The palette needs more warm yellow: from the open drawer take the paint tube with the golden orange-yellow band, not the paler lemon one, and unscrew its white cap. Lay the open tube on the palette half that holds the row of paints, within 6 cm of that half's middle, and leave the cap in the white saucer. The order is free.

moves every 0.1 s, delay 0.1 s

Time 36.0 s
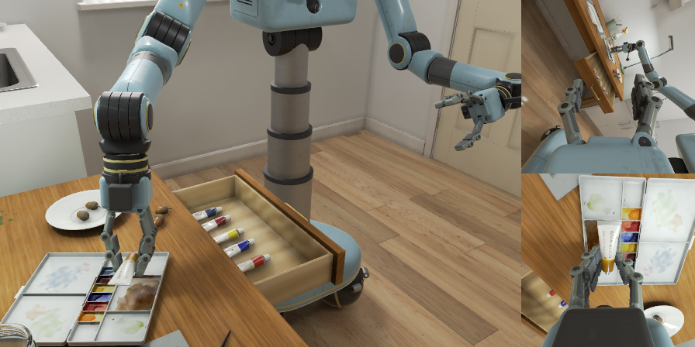C527 R449613395497597476400495495022e451546488 L599588479421514440463412528080e601571581

hold
hold
hold
R501501499500499500500
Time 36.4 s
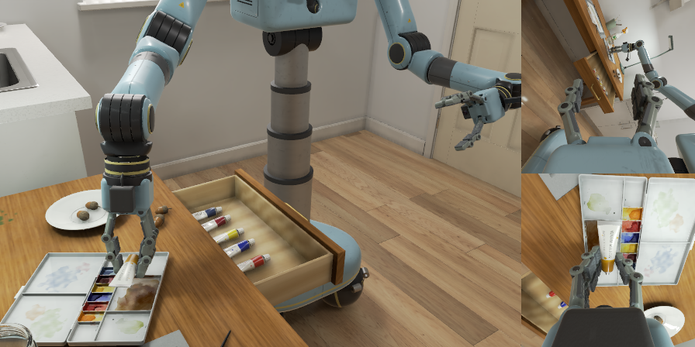C527 R449613395496597476400495494022e451546488 L599588479421514440463412528080e601571581

R503503498
R505506497500498500500
R506508496
R504507498
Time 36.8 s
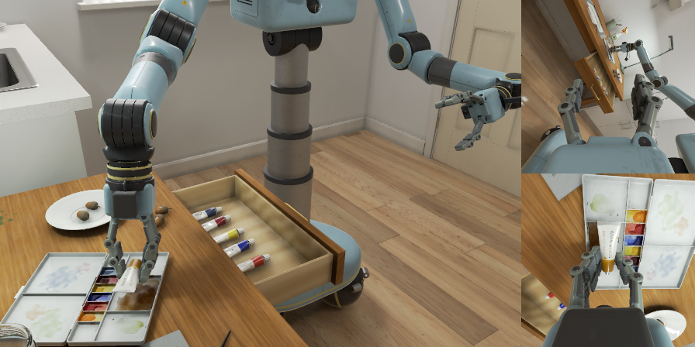C527 R451616394497597477400495492022e455544485 L599588479421514440463412528080e601571581

R502504500
R499502500
R499501500
hold
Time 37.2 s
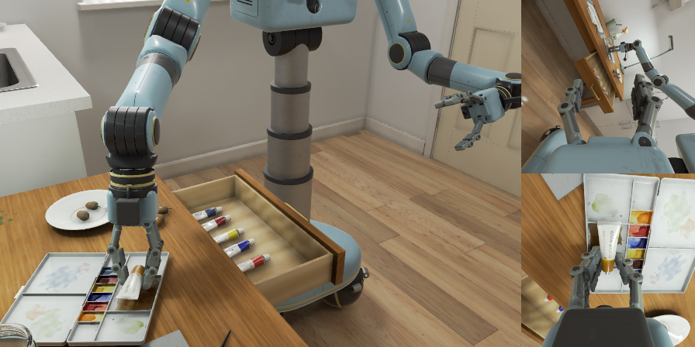C527 R451618394497597476400495492022e456544485 L599588479421514440463412528080e601571581

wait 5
R500499501
hold
hold
hold
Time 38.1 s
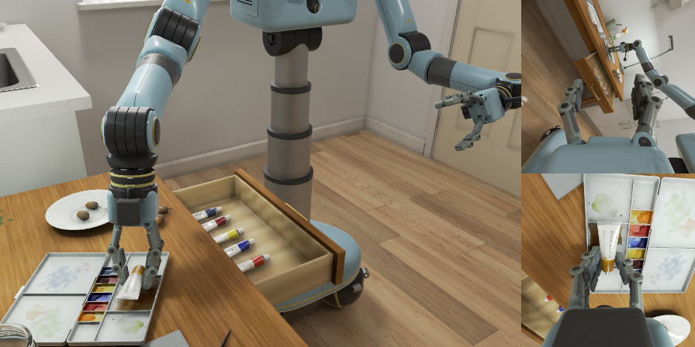C527 R451618394497597476400495492022e456544485 L599588479421514440463412528080e601571581

R500499500500499500508
hold
hold
hold
R500495501
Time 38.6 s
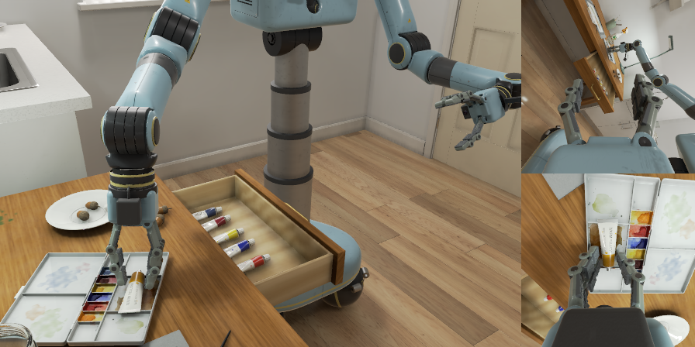C527 R451618394497597476401495491030e456544485 L599588479421514440463412528080e601571581

R500487501
R500475502
R500462505
R500454510500500500540
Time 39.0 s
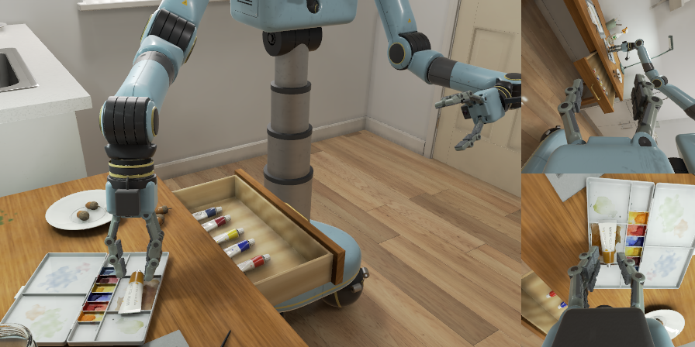C527 R451610394497597476401495491030e451546488 L599588479421514440463412528080e601571581

R501453516500500499540
R502458519500500499540
R502466517501500500538
R502475513
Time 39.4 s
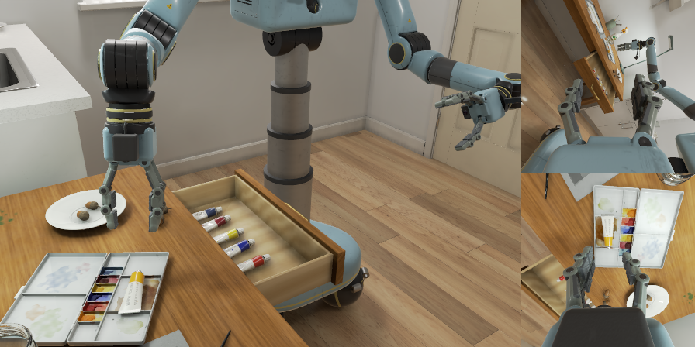C527 R452591401497597475400495491062e439546493 L599588479421514440463412529080e601571581

R501483508
R501490505
R500495502
hold
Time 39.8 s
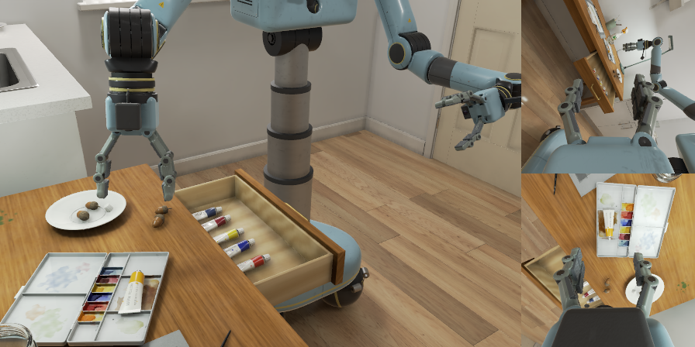C527 R453585404497597476400495491080e437545493 L599588479421514440463412528080e601571581

hold
hold
hold
hold
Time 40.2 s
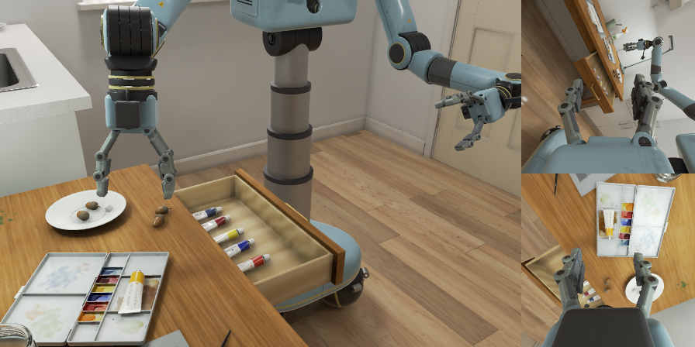C527 R453585404497597476400495492080e437545493 L599588479421514440463412528080e601571581

hold
hold
hold
hold
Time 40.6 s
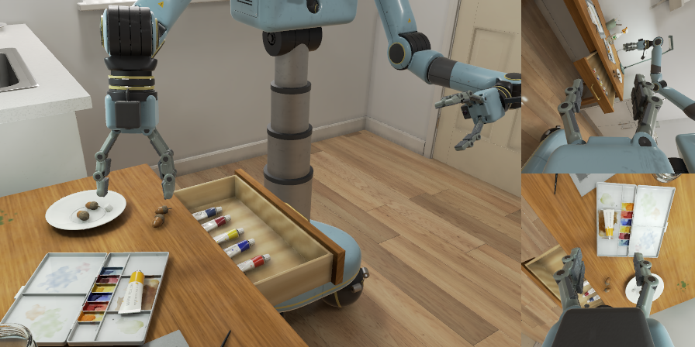C527 R453585404497597477400495491080e437545493 L599588479421514440463412528080e601571581

hold
hold
hold
hold
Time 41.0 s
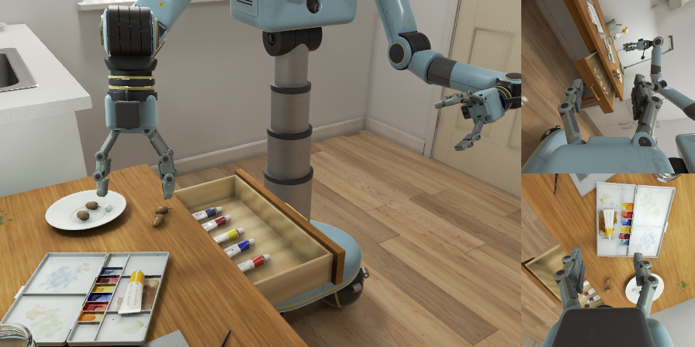C527 R453585404497597476400495491080e437545493 L599588479421514440463412528080e601571581

done
